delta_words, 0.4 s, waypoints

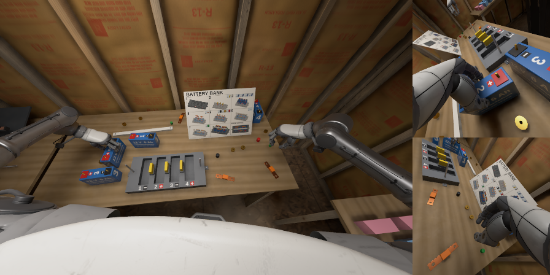R 342 565 350, 0 100 0, -78 0 63, 21, tips 15 32 134, 26 69 135, 7 70 135, -11 43 71. L -536 672 384, 0 100 0, -100 0 -4, 44, tips 14 -22 134, 27 -82 136, 7 -82 135, -11 -45 62. Base. Head 5 55. Camera 759, 0 82 57, 100 0 0

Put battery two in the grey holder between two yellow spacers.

R left 1 close 1t500501500i500500500r500500500 L left 1 up 70 away 1 tipaway 0 close 14t508445473i496531490m498530488r500499498 B500500500 E501500
